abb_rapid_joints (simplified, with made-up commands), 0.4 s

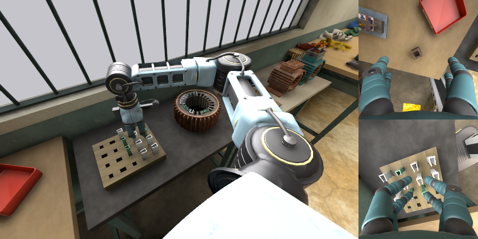R joints 89 56 -89 109 -91 92 87, 454 -229 154, -1 -3 -100, -82 57 -1, 23, tips 19 -20 131, 19 20 132, -19 19 131, -19 -19 131. L joints 120 52 -108 86 -73 97 -57, 511 295 287, 0 0 -100, 0 -100 0, 112, tips 19 66 131, 19 -66 131, -19 -66 131, -19 66 131. Torso joints 646. Base. Head -49 46. Camera 107 -60 587, 45 -52 -72, -75 -66 0
T_ROB_R: MoveAbsJ [89.2,56.0,-88.8,108.7,-90.9,92.1,87.4], v10, fine, tool0;
T_ROB_R: g_MoveTo 23.4;
T_ROB_R: Set_thumb [18.7,-19.8,131.1];
T_ROB_R: Set_index [18.6,19.8,131.7];
T_ROB_R: Set_middle [-18.6,19.3,130.6];
T_ROB_R: Set_ring [-18.6,-19.3,131.4];
T_ROB_L: MoveAbsJ [119.6,51.7,-107.6,86.1,-72.6,97.2,-57.3], v10, fine, tool0;
T_ROB_L: g_MoveTo 111.7;
T_ROB_L: Set_thumb [18.6,66.1,131.0];
T_ROB_L: Set_index [18.6,-66.1,131.0];
T_ROB_L: Set_middle [-18.6,-66.1,131.0];
T_ROB_L: Set_ring [-18.6,66.1,131.0];
Set_torso [646.5];
Set_base [0.0,0.0,0.0];
Set_head [-48.9,46.3];

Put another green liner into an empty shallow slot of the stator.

T_ROB_R: MoveAbsJ [86.6,42.9,-89.2,101.9,-92.7,88.9,75.9], v200, fine, tool0;
T_ROB_R: g_MoveTo 23.5;
T_ROB_R: Set_thumb [18.7,-19.9,130.7];
T_ROB_R: Set_index [18.6,19.4,131.6];
T_ROB_R: Set_middle [-18.6,18.8,130.6];
T_ROB_R: Set_ring [-18.6,-19.2,131.5];
T_ROB_L: MoveAbsJ [119.6,51.7,-107.6,86.1,-72.5,97.3,-57.2], v10, fine, tool0;
Set_base [0.1,0.1,0.0];
Set_head [-48.7,46.3];
